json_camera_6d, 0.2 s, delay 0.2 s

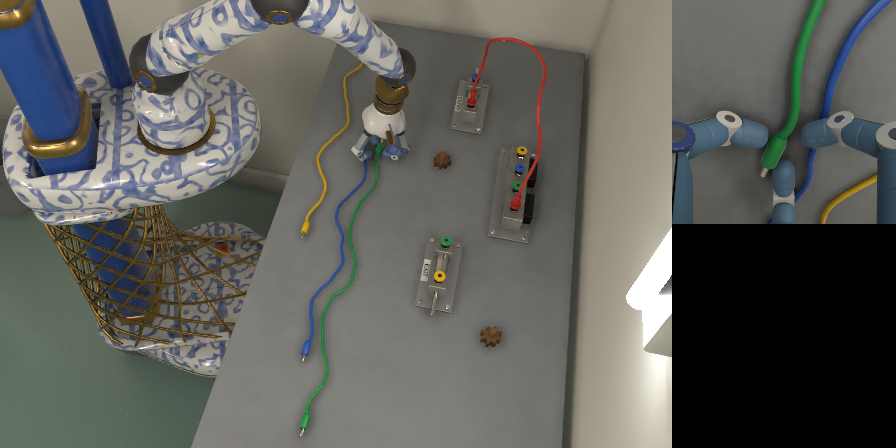R 87 -157 1549, -11 55 83, -92 -37 13, 29, tips 0 -22 132, 20 11 132, -20 11 133. Base. Camera 1174, 0 -58 -82
{"arm": {"position": [0.087, -0.157, 1.549], "rotation": [-0.377, 0.745, -0.551, -0.920, -0.372, 0.127], "gripper": 0.029, "thumb": [0.000, -0.022, 0.132], "index": [0.020, 0.011, 0.132], "middle": [-0.020, 0.011, 0.133]}, "base": [0.000, 0.000, 0.000]}

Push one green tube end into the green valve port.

{"arm": {"position": [0.087, -0.156, 1.551], "rotation": [-0.369, 0.748, -0.552, -0.923, -0.365, 0.122], "gripper": 0.020, "thumb": [0.000, -0.018, 0.133], "index": [0.017, 0.009, 0.132], "middle": [-0.015, 0.008, 0.133]}, "base": [0.000, 0.000, 0.000]}
